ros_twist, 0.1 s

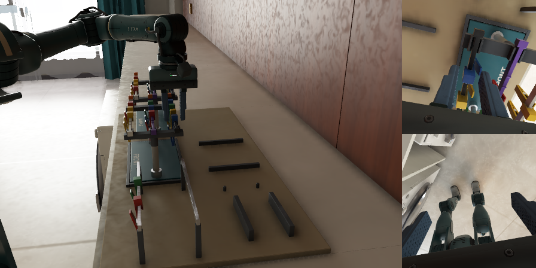R 395 -133 258, 0 0 -100, 0 -100 0, 110. L 294 516 165, -1 0 -100, -72 -70 1, 29. Base. Camera 878 -189 481, -54 75 -37, 82 58 -2

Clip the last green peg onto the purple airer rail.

right_twist: {linear: {x: 0.000, y: 0.000, z: 0.000}, angular: {x: 0.00, y: 0.00, z: 0.00}}
right_gripper: {position: 0.110}
left_twist: {linear: {x: 0.036, y: -0.092, z: 0.088}, angular: {x: 0.00, y: 0.00, z: 0.00}}
left_gripper: {position: 0.029}
cmd_vel: {linear: {x: 0.000, y: 0.000}, angular: {z: 0.00}}
